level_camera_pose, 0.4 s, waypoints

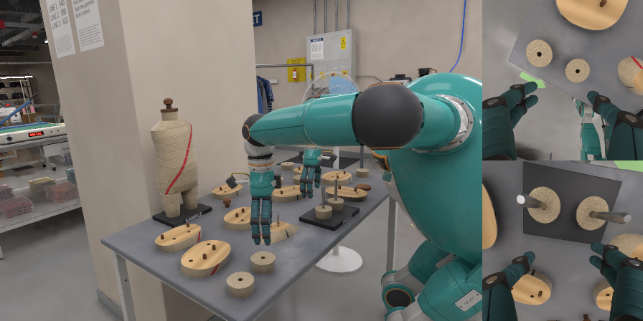R 222 386 1066, -2 100 1, -52 0 -85, 85, tips 0 -52 145, 12 50 146, -12 50 146. L 33 343 697, 1 100 0, 22 -1 98, 77, tips 0 47 146, 12 -46 147, -12 -46 147. Base. Camera 1195, -2 24 97, 100 7 0
R555597516498600501448500415085t500500500i500500500m500500500 L508586424501600500522499598077t500500500i500500500m500500500 B500500500

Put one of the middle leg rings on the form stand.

R559595555499600501449500414085 L506605435500600501523499597077t500501500i500499500m500499500
